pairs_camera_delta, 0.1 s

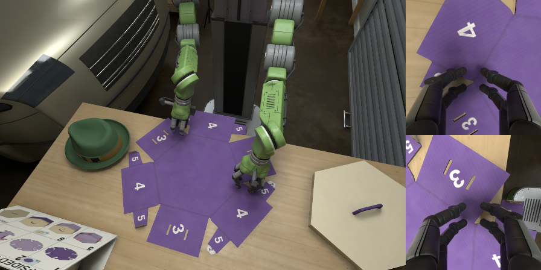R -98 -30 1025, -15 65 75, 20 -72 67, 25, tips 18 -20 147, 18 20 147, -18 20 147, -18 -21 147. L 153 174 873, -15 67 73, -96 -29 7, 24, tips 18 20 146, 18 -20 147, -18 -21 147, -18 20 147. Base. Camera 868, -6 -55 -83

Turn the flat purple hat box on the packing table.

R: position x=+1 y=+7 z=+9 rotation rx=-0.1 ry=+0.0 rz=+0.0 grip=-1 thumb thumb_x=+0 thumb_y=-1 thumb_z=+0 index index_x=+0 index_y=+1 index_z=+0 middle middle_x=+0 middle_y=+0 middle_z=+0 ring ring_x=+0 ring_y=+0 ring_z=+0 | L: position x=+1 y=+5 z=+10 grip=+1 thumb thumb_x=+0 thumb_y=+0 thumb_z=+0 index index_x=+0 index_y=+0 index_z=+0 middle middle_x=+0 middle_y=+0 middle_z=+0 ring ring_x=+0 ring_y=+0 ring_z=+0 | base forward=+0 left=+0 turn_left=+0.0
